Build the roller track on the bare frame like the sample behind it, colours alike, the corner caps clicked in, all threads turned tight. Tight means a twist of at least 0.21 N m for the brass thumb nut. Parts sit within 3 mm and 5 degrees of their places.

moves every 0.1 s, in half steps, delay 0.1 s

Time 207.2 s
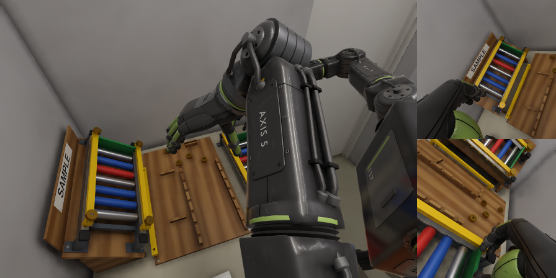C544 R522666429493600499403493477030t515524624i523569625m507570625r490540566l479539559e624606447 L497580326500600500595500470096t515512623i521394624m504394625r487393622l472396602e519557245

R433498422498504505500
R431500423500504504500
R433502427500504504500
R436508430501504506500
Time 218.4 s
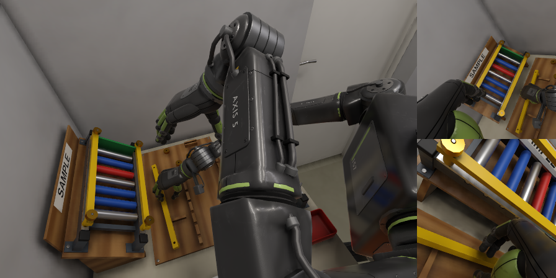C544 R453683361480598498403480486027t515526625i523568626m506567625r490540566l479539559e551634409 L491580333500600501595500470096t515512623i521394624m504394625r487393622l472396602e514557253

R490496482503484486500
R491496484503484486500
R492496486503486486500
R495496489502490490500
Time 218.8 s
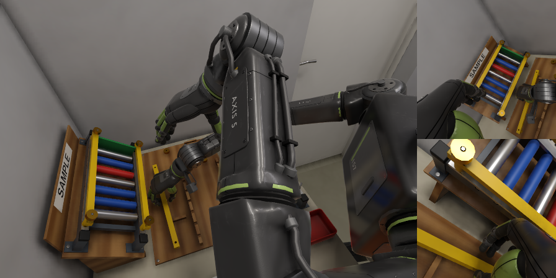C544 R451683357491600498404491473027t515526625i523568626m506567625r490540566l479539559e545628404 L491580333500600501595500470096t515512623i521394624m504394625r487393622l472396602e514557253

R499496494500494496500
hold
R503496501
hold
hold
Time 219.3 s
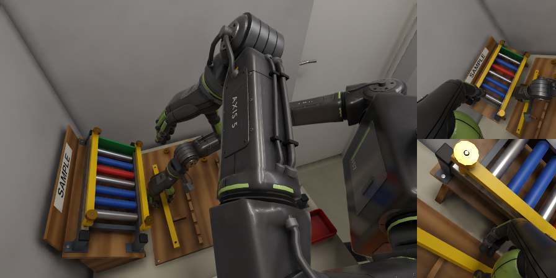C544 R450683356495600498405495470027t515526625i523568626m506567625r490540566l479539559e543626400 L491580333500600501595500470096t515512623i521394624m504394625r487393622l472396602e514557253

hold
R507504501500492500500
R510512502500486500500
R508522503500490500500
R505528502
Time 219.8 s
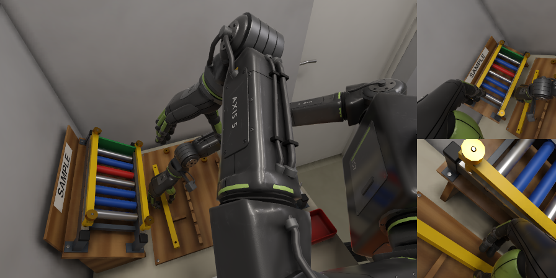C544 R451685356495600498407495464027t515526625i523568626m506567625r490540566l479539559e543627400 L491580333500600501595500470096t515512623i521394624m504394625r487393622l472396602e514557253

R504520500
hold
hold
hold
hold
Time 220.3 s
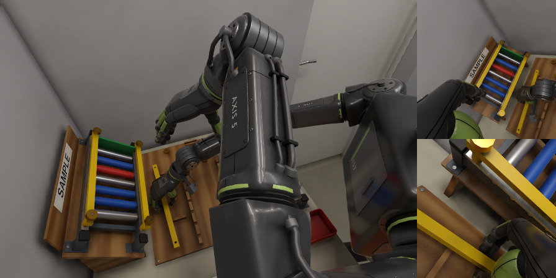C544 R451688356495600498407495463027t515526625i523568626m506567625r490540566l479539559e544629399 L491580333500600501595500470096t515512623i521394624m504394625r487393622l472396602e514557253

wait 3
Rt500506500i500489500m500489500
hold
Rt500506500i500493500m500495500
Rt500502499i500498499m500499499
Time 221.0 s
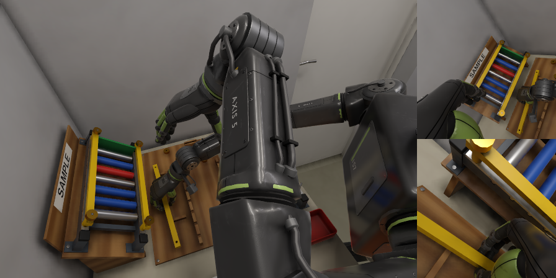C544 R451688356495600498407495463016t515529625i524560626m506560626r490540566l479539559e544629399 L491580333500600501595500470096t515512623i521394624m504394625r487393622l472396602e514557253

Rt501509497i500497498m500497498r500500499l500500499
Rt501515495i499493497m500493497r500500497l501500497
Rt502518494i498491497m500492496
Rt501517495r500500497
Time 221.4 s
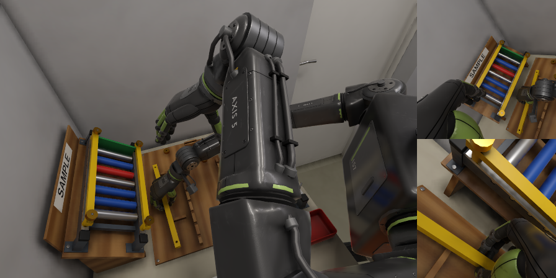C544 R451689356495600498407495463014t515531624i524560625m506560625r490540565l479539558e544629399 L491580333500600501595500470096t515512623i521394624m504394625r487393622l472396602e514557253

R512484503r500500497l501500498
R526464509m499492497l500500498
R539446514r500500497l500500498e513480555
R548434516r500500497l500500498
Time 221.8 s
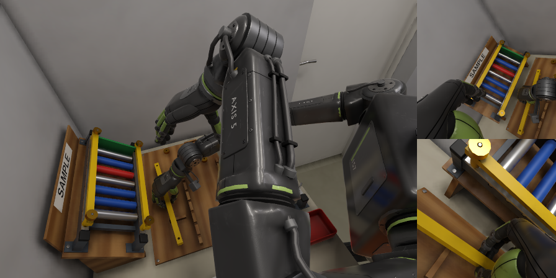C544 R455684357495600498407495463013t515531624i523559625m507560625r490540561l479539555e545628403 L490580333500600501595500470096t515512623i521394624m504394625r487393622l472396602e514557253

R555434522502502499500
R561442530t502516495r500501497l500501498
R558468534
R547506532
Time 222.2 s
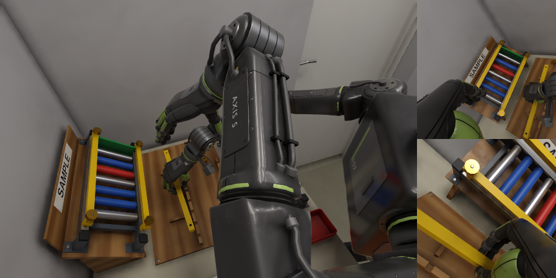C544 R466671363495600499407495464013t515531624i523559625m506560625r490540558l479540552e551624418 L491580333500600501595500470096t515512623i521394624m504394625r487393622l472396602e514557253

R531522521
R513512510r499501499l500501499
R503500503502502499500
hold
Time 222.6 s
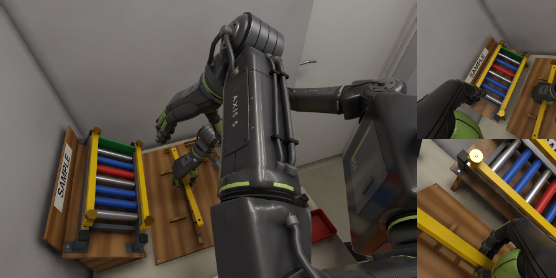C544 R471675367495600499407495464013t515531624i523559625m506559625r490541557l479540552e557625424 L491580333500600501595500470096t515512623i521394624m504394625r487393622l472396602e514557253

R503496497i499492497r500502499l500501500
hold
B496499500
B485495500
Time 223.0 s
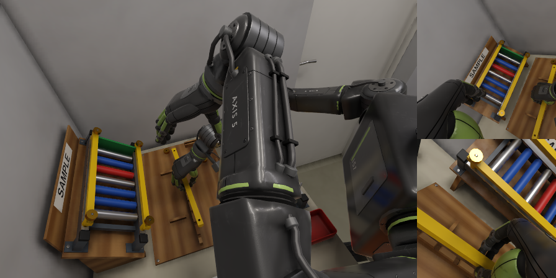C544 R471674367495600500406496465013t515531624i523559625m506559625r490543556l478542551e556625424 L491580333500600501595500470096t515512623i521394624m504394625r487393622l472396602e514557253

B470489500
B458485500
B453484500
B454484500
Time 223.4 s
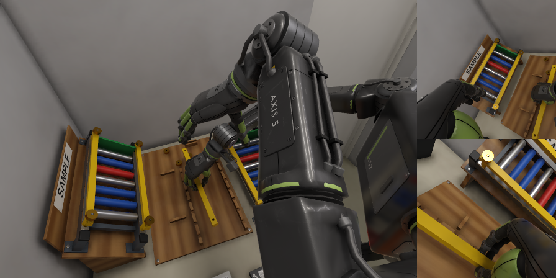C544 R486674367496600500406496465013t515531624i523559625m506559625r490543556l478542551e569625425 L505580333500600501595500470096t515512623i521394624m504394625r487393622l472396602e526556253

B461487501
B475491501
hold
hold
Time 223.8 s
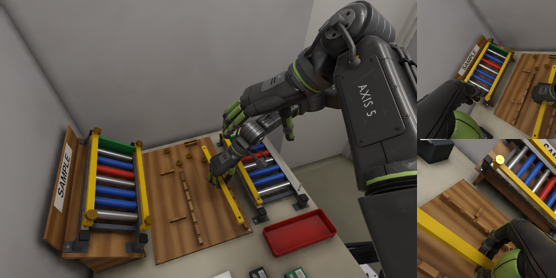C544 R504673368495600500407495465013t515531624i523559625m506559625r490543556l478542551e586625424 L524579334499600501595501470096t515512623i521394624m504394625r487393622l472396602e544557254

hold
hold
hold
hold
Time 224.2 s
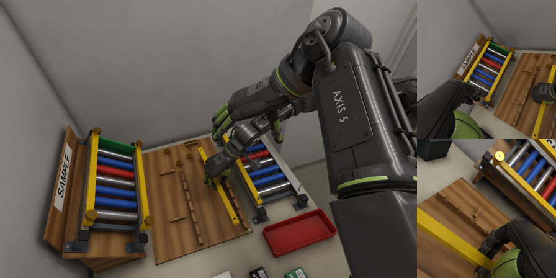C544 R499675368496600500406496465013t515531624i523559625m506560625r490543556l478542551e586625424 L518581334501600501595499470096t515512623i521394624m504394625r487393622l472396602e543557254

hold
hold
hold
hold
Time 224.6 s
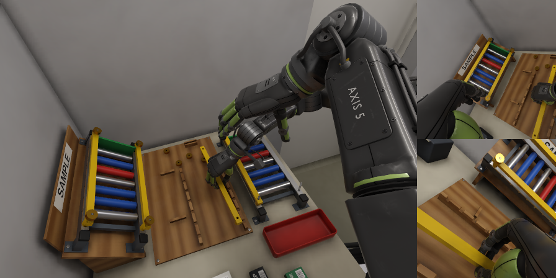C544 R501674368495600500406496465013t515531624i523559625m506559625r490543556l478542551e586625425 L521580334500600501595500470096t515512623i521394624m504394625r487393622l472396602e543557253

R512468503
R529438511
R553436527501502502500
R576454539
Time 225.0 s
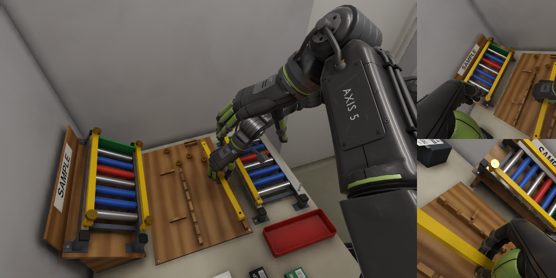C544 R505667370495600500406495465013t515531624i524559625m506560625r490543556l478542551e587623427 L520580334500600501595500470096t515512623i521394624m504394625r487393622l472396602e543557253

R590472546502502499500
R595488548
R598494549501502497500
R598494549e588480553
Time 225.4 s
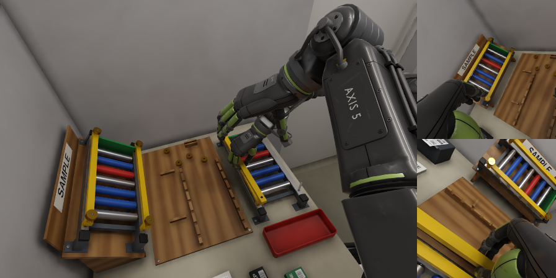C544 R524662380495600501406495467013t515531624i524559625m506559625r490543556l478542551e601620440 L520580334500600501595500470096t515512623i521394624m504394625r487393622l472396602e543557253

R598492549502502499500
R597494548
R597494548500502500500
R594496547
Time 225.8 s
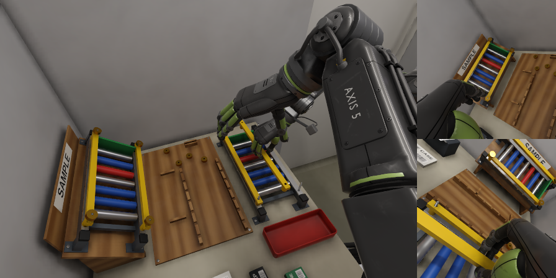C544 R542660390494600502405495468013t515531624i524559625m506559625r490543556l478542551e622616451 L520580334500600501595500470096t515512623i521394624m504394625r487393622l472396602e543557253

R580508539501502497500
R560520528
R532514514
hold
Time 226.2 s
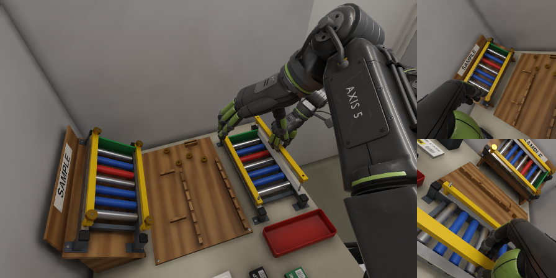C544 R561663399495600502405496469013t515531624i524559625m506559625r490543556l478542551e643609455 L521580334500600501595500470096t515512623i521394624m504394625r487393622l472396602e543557253

hold
hold
R501498497
hold
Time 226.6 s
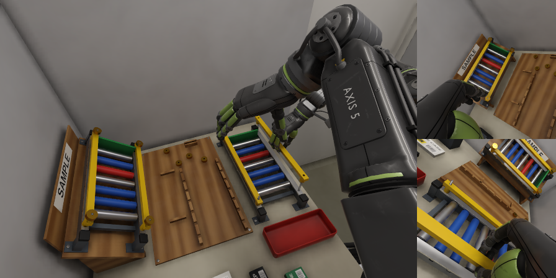C544 R561663399495600502405496469013t515531624i524559625m506559625r490543556l478542551e644609455 L520580334500600501595500470096t515512623i521394624m504394625r487393622l472396602e543557253

R503498497
R502500495
hold
R500498496
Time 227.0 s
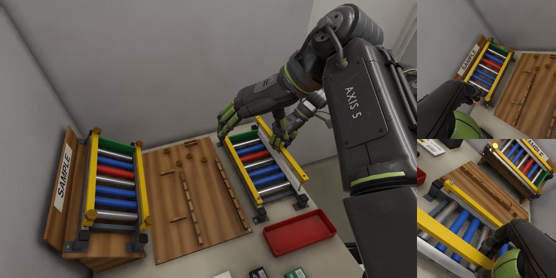C544 R561663399495600502405496469013t515531624i524559625m506559625r490543556l478542551e644609455 L521580334500600501595500470096t515512623i521394624m504394625r487393622l472396602e543557253

hold
hold
R504498498505502502500
R506500498509502505500
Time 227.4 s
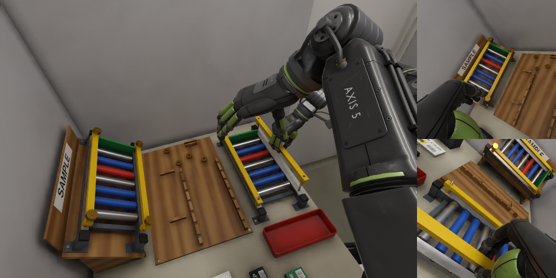C544 R561663399495600502405496469013t515531624i524559625m506559625r490543556l478542551e644609455 L520580334500600501595500470096t515512623i521394624m504394625r487393622l472396602e543557253

R505502496508502503500t501516495i499493498m499491496
R500502496
hold
R499502498503502501500
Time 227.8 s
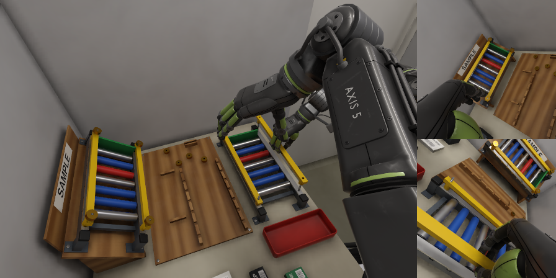C544 R561664399493600507405496470013t515531624i524559625m506559625r490543556l478542551e643610455 L521580334500600501595500470096t515512623i521394624m504394625r487393622l472396602e543557253

R503502497503500501500
R506500498
R504500498503498501500
R501500497
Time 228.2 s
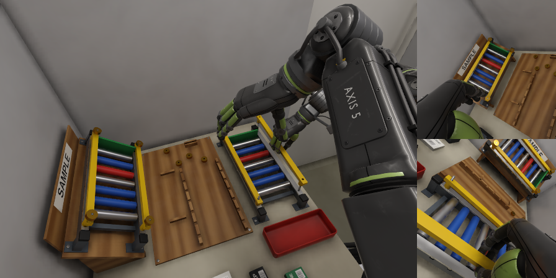C544 R561665399493599508405496470013t515531624i524559625m506559625r490543556l478542551e643610455 L520580334500600501595500470096t515512623i521394624m504394625r487393622l472396602e543557253

hold
hold
R502500499498502501500
R502502499494502502500
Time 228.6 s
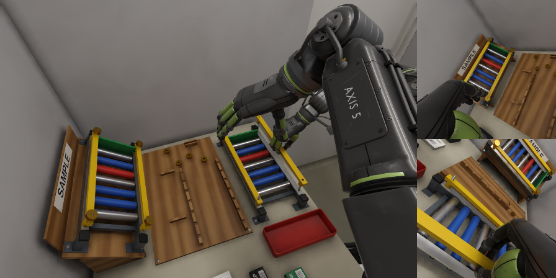C544 R561665399493599509405496470013t515531624i524559625m506559625r490543556l478542551e643611455 L520580334500600501595500470096t515512623i521394624m504394625r487393622l472396602e543557253

R502502499496500500500
R501500497497498499500
R498500496
R499500498498500501500
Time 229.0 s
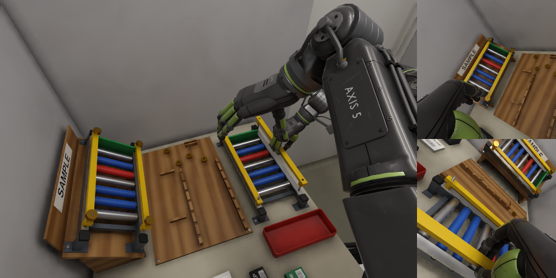C544 R561666399493600505405495470013t515531624i524559625m506559625r490543556l478542551e644610455 L521580334500600501595500470096t515512623i521394624m504394625r487393622l472396602e543557253

hold
R504498498
R504498498499502498500
R504498498
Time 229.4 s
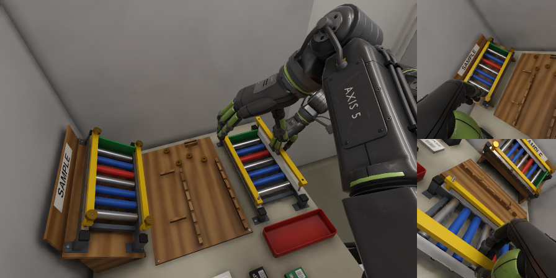C544 R561667399493600504405494470013t515531624i524559625m506559625r490543556l478542551e644610455 L520580334500600501595500470096t515512623i521394624m504394625r487393622l472396602e543557253

R502500499498500501500
R499502498497498499500
R499500498497500499500
hold
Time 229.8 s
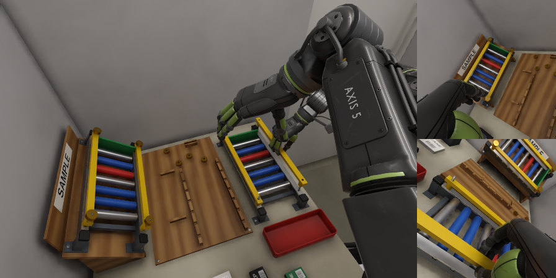C544 R561667399494600502405495470013t515531624i524559625m506559625r490543556l478542551e645610455 L520580334500600501595500470096t515512623i521394624m504394625r487393622l472396602e543557253

hold
hold
R503500497503500501500
R503504497505500502500
R500504496505500502500
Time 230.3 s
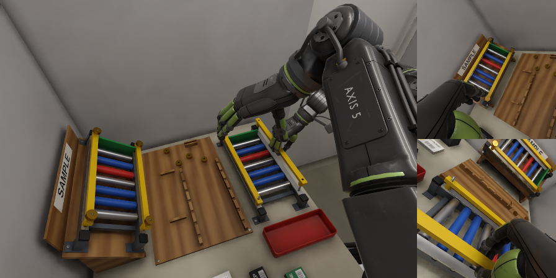C544 R561667399493600503405494470013t515531624i524559625m506559625r490543556l478542551e645610455 L520580334500600501595500470096t515512623i521394624m504394625r487393622l472396602e543557253

R498504496
R503504497
R506504498
R502504499
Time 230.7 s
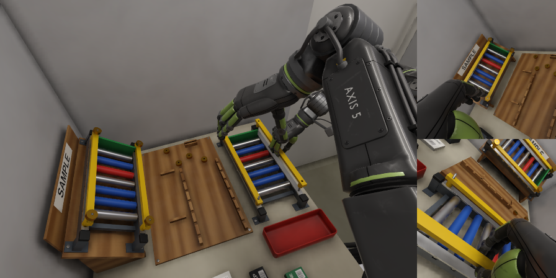C544 R561669399493600505405494470013t515531624i524559625m506559625r490543556l478542551e644611455 L520580334500600501595500470096t515512623i521394624m504394625r487393622l472396602e543557253

R497504499498500501500
R502504499
R506504498497500499500
R504504498
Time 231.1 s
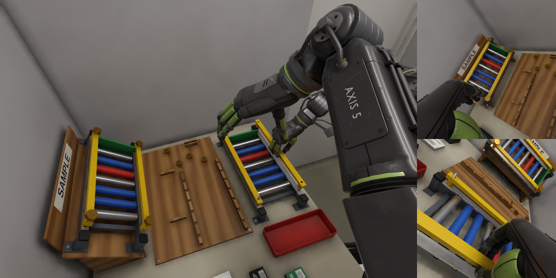C544 R561670399492600504405494470013t515531624i524559625m506559625r490543556l478542551e645612455 L520580334500600501595500470096t515512623i521394624m504394625r487393622l472396602e543557253

R499502498
R499500498500500500500
hold
hold
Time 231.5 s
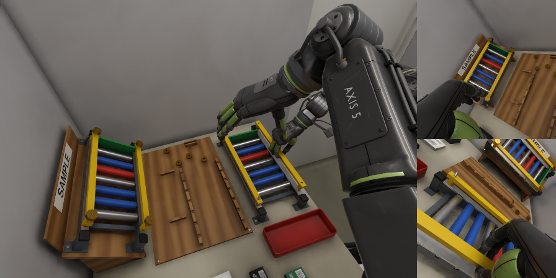C544 R561671399493600503405494470013t515531624i524559625m506559625r490543556l478542551e645612455 L520580334500600501595500470096t515512623i521394624m504394625r487393622l472396602e543557253

R502502499
R502510499
R502512499
R501512497
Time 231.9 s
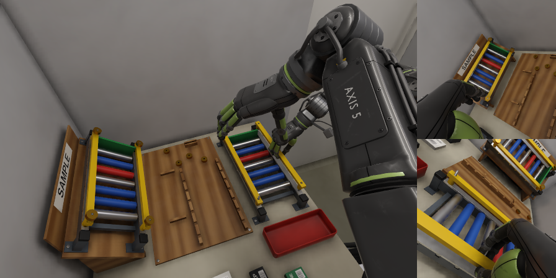C544 R561673399493600503405494470013t515531624i524559625m506559625r490543556l478542551e645612454 L520580334500600501595500470096t515512623i521394624m504394625r487393622l472396602e543557253

R501512497
R501512497
hold
hold
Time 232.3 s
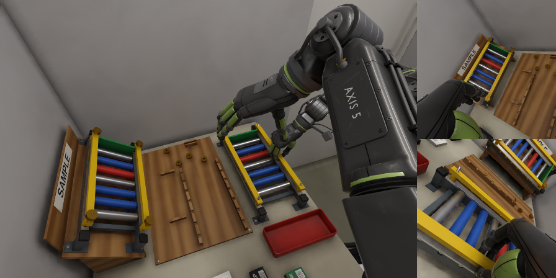C544 R561676399493600502405494470013t515531624i524559625m506559625r490543556l478542551e644614454 L520580334500600501595500470096t515512623i521394624m504394625r487393622l472396602e543557253

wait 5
Rt501508498i499496499m500495498
Rt499500500i500499500m500499500
Rt500498500i500502500m500502500
Rt500496500i500504500m500504500
Rt500491500i500513500m500512500r500499502l500499501
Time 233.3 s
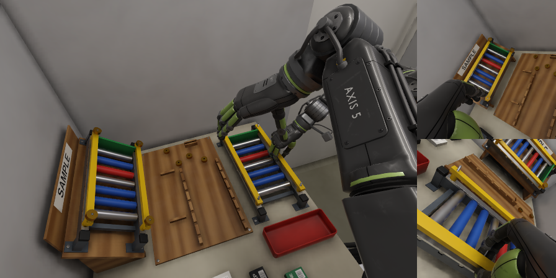C544 R561676399493600502405494470017t515529624i524561626m506561626r490543556l478542551e644614454 L520580334500600501595500470096t515512623i521394624m504394625r487393622l472396602e543557253

Rt500491500i500511500m500511500r500496503l501498505
Rt500495500m500507500r500499505l500499503
Rt500499500i500502500r500499503l501499505
Rr500501505l501499504
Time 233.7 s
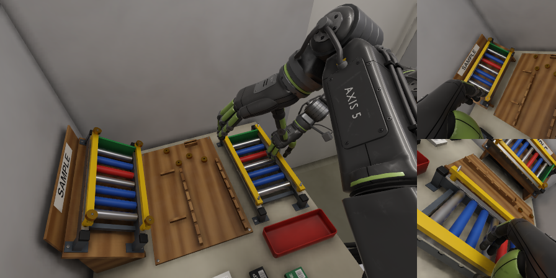C544 R561676399493600502405494470036t515521624i524572626m506572626r490541560l478540555e644614454 L520580334500600501595500470096t515512623i521394624m504394625r487393622l472396602e543557253

hold
Rr500501503l500499502
R502496499r500500502l500500501
R499482498l500500501
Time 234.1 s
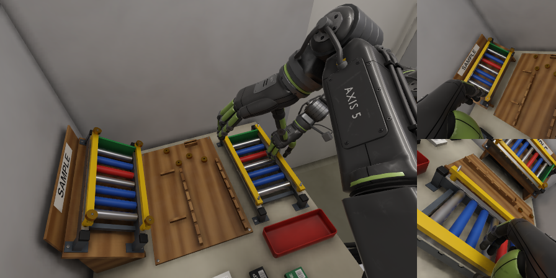C544 R561676399493600502405494470036t515521624i524572626m506572626r490541564l479539559e644614454 L520580334500600501595500470096t515512623i521394624m504394625r487393622l472396602e543557253

R495456498
R475446502499504498500r500499501
R442456507501508497500e447502499
R416476512501510497500e428514494
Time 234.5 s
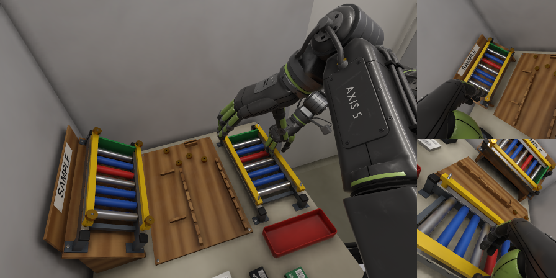C544 R558669400493600502404494472036t515521624i524572626m506572626r490541565l478539559e643612455 L521580334500600501595500470096t515512623i521394624m504394625r487393622l472396602e543557253

R405496517499512498500e423520488
R403504518499512498500
R404506515499512498500
R406506514499512498500
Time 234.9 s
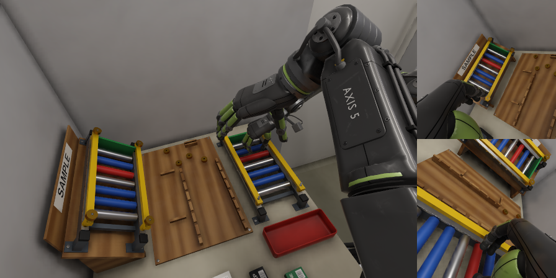C544 R536667404496600502402497481036t515521624i524572626m506572626r490540566l478539559e626616452 L520580334500600500595500470096t515512623i521394624m504394625r487393622l472396602e543557254

R407506516500510500500
R405506517500510500500
R405506517500512500500
R405508517500512500500
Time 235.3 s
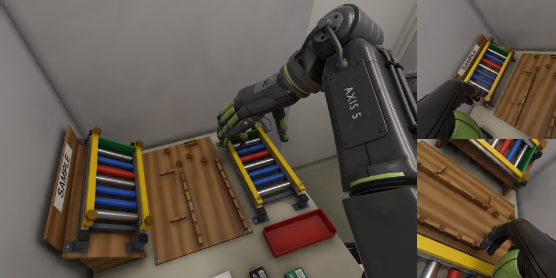C544 R517669407498600502401499488036t515521624i524572626m506572626r490540566l478539559e610619445 L520580334500600501595500470096t515512623i521394624m504394625r487393622l472396602e543557253

R405508517500512500500e425496452
R407516516500512500500
R413530516500512500500
R434548513500510500500
